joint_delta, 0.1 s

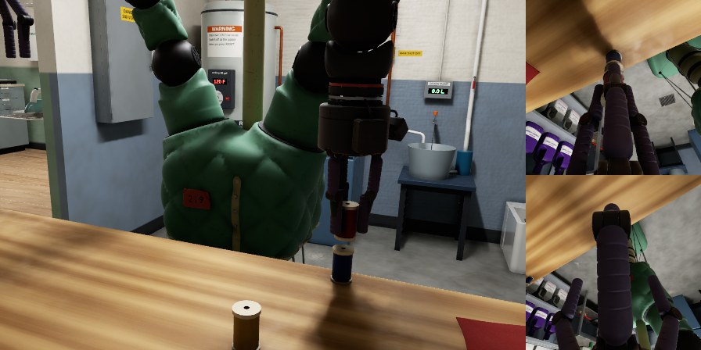R joints -10 16 13 85 -21 72 18, 530 -172 1173, 0 0 -100, 0 -100 0, 102. L joints 16 15 19 101 -29 43 4, 471 338 983, 0 0 -100, 0 -100 0, 26. Torso joints 266. Camera 1004 427 1166, -91 -35 -23, -36 93 2

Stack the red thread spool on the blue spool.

R500500500500500500500501 L501506504498496493505495
